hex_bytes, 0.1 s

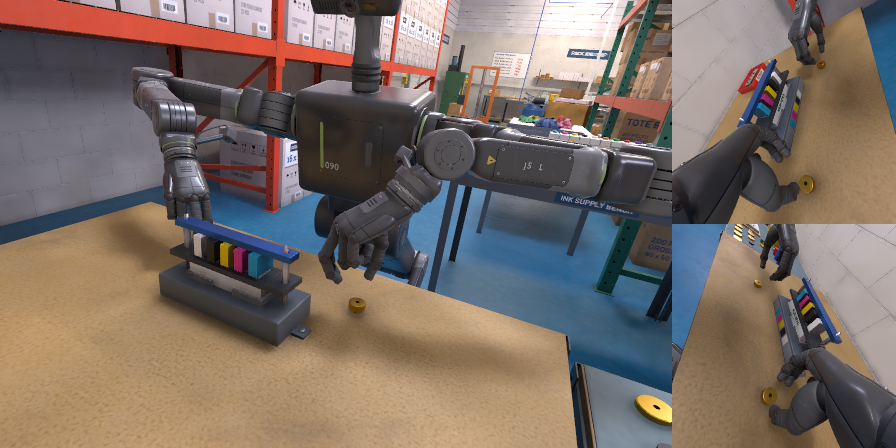R -242 312 674, 0 100 0, 49 0 -87, 35, tips 15 22 124, 24 72 125, 7 72 125, -10 40 66, -22 39 60. L 53 289 516, 0 100 0, 98 0 18, 36, tips 15 -21 124, 23 -72 125, 6 -73 125, -10 -41 65, -21 -39 58. Base. Camera 1161, 3 38 93, 100 -9 0

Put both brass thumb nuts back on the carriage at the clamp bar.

80B80581D8008008009D88008008008008008008008008008008008008008008007FF8288667F87F98329E4800800800800800800800800800800800800800800800800800800
